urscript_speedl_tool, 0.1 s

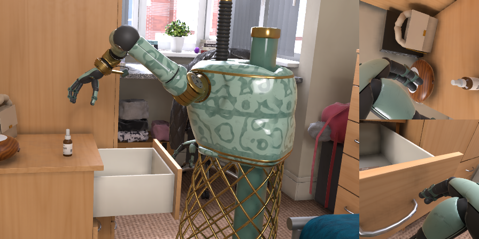R 40 532 1641, -38 84 -39, -72 0 70, 81, tips 13 -10 103, 18 89 104, 3 90 105. L -300 272 1424, -12 92 -38, 94 -1 -33, 58, tips 13 -4 105, 18 -74 106, 3 -75 105. Camera 653, 1 22 98, 100 -6 0

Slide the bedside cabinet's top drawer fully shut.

speedl(in_tool([0.041, 0.024, 0.027, 0.00, 0.00, 0.00]), a=5) # right
rq_move(0) # right
set_thumb([0.000, 0.000, 0.000]) # right
set_index([0.000, 0.000, 0.000]) # right
set_middle([0.000, 0.000, 0.000]) # right
speedl(in_tool([0.000, 0.000, 0.000, 0.00, 0.00, 0.00]), a=5) # left
rq_move(70) # left
set_thumb([0.000, 0.000, 0.000]) # left
set_index([0.000, 0.000, 0.000]) # left
set_middle([0.000, 0.000, 0.000]) # left
